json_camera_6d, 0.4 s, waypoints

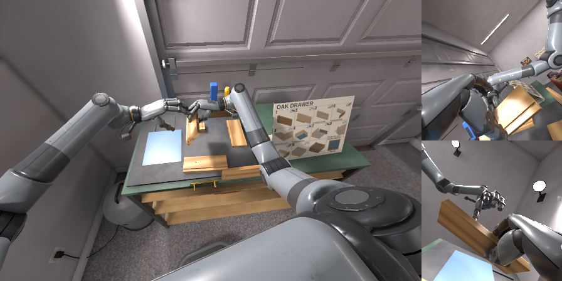R -82 -92 651, -65 65 39, -74 -45 -49, 8, tips 16 34 123, 25 59 124, 6 59 124, -14 58 121. L -128 -82 564, 67 29 69, -67 64 38, 85, tips 17 4 123, 28 -97 124, 6 -98 125, -17 -97 121. Base. Camera 635, 0 -66 -75
{"right": {"position": [-0.082, -0.092, 0.651], "rotation": [0.143, 0.616, -0.775, -0.744, -0.450, -0.495], "gripper": 0.008, "thumb": [0.016, 0.034, 0.123], "index": [0.025, 0.059, 0.124], "middle": [0.006, 0.059, 0.124], "ring": [-0.014, 0.058, 0.121]}, "left": {"position": [-0.128, -0.082, 0.564], "rotation": [0.332, 0.713, -0.618, -0.667, 0.640, 0.380], "gripper": 0.085, "thumb": [0.017, 0.004, 0.123], "index": [0.028, -0.097, 0.124], "middle": [0.006, -0.098, 0.125], "ring": [-0.017, -0.097, 0.121]}, "base": [0.000, 0.000, 0.000]}

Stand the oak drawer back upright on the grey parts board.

{"right": {"position": [-0.047, -0.045, 0.634], "rotation": [-0.176, 0.424, -0.888, -0.825, -0.555, -0.102], "gripper": 0.000, "thumb": [0.024, 0.079, 0.096], "index": [0.023, 0.034, 0.112], "middle": [0.006, 0.046, 0.118], "ring": [-0.013, 0.048, 0.116]}, "left": {"position": [-0.128, -0.081, 0.563], "rotation": [0.331, 0.713, -0.618, -0.667, 0.640, 0.381], "gripper": 0.085, "thumb": [0.017, 0.004, 0.124], "index": [0.028, -0.097, 0.124], "middle": [0.006, -0.098, 0.125], "ring": [-0.017, -0.098, 0.121]}, "base": [0.000, 0.000, 0.001]}
